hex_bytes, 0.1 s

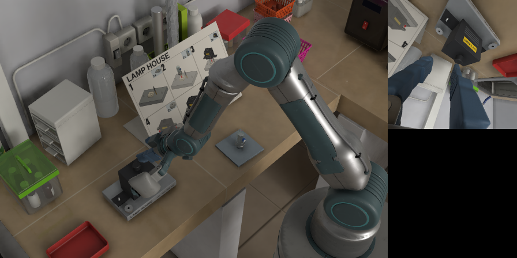R -151 1148 907, -58 74 33, -39 10 -92, 42. Camera 1328, 0 75 66, 100 0 0

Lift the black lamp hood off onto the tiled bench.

8218558117E67B785E883
